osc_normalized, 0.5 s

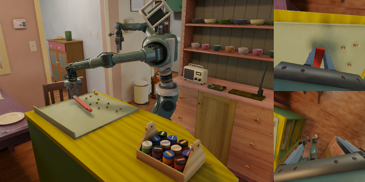R 399 -310 302, 0 0 -100, 0 -100 0, 110. L 623 251 62, 0 0 -100, -74 -67 0, 27. Base. Camera 0 1625 624, 12 -93 -34, -99 -12 -1

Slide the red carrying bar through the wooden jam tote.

[0.000, 0.000, 0.000, 0.000, 0.000, 0.000, -1.00, 0.000, 0.000, 0.125, 0.000, 0.000, 0.000, 0.71, 0.000, 0.000, 0.000]
